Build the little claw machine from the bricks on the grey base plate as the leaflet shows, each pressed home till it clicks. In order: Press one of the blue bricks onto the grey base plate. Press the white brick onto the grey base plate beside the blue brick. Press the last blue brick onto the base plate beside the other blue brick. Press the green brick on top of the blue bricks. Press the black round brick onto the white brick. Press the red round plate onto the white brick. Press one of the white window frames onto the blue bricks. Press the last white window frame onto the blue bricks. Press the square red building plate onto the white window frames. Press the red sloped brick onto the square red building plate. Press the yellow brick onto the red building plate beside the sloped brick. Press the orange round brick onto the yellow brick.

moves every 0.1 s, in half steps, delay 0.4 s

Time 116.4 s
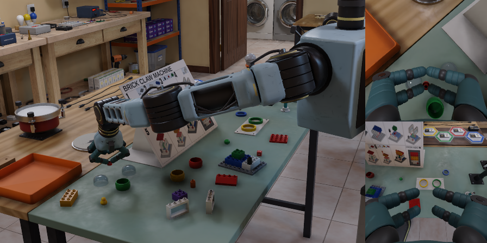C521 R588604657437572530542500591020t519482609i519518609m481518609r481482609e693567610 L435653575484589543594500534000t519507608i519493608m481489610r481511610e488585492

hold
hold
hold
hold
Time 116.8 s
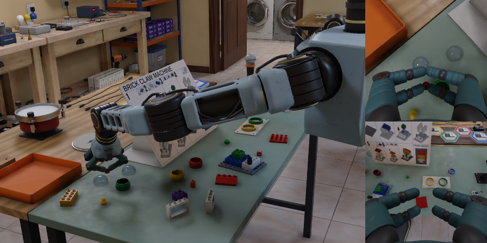C521 R587604651437572529541500591020t519482609i519518609m481518609r481482609e692567605 L435653566484589543593500535000t519507608i519493608m481489610r481511610e489585484

hold
hold
hold
hold
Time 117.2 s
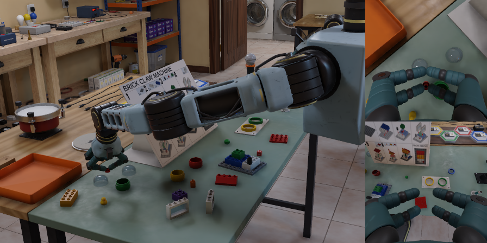C521 R587604651437572529541500591020t519482609i519518609m481518609r481482609e692567605 L435653567484589543593500536000t519507608i519493608m481489610r481511610e489585484

hold
hold
hold
L521498504500502500500
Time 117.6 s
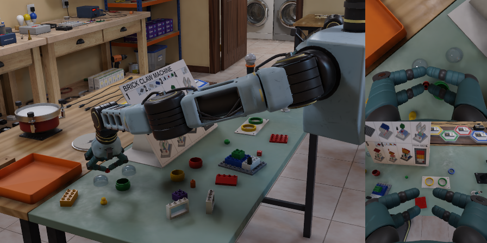C521 R587604652437572528541500591020t519482609i519518609m481518609r481482609e692567605 L435654567484589542593500535000t519507608i519493608m481489610r481511610e489585484

L544496509500504500500
L575494517500508500500
L601494525500512500500
L619494529500514500500
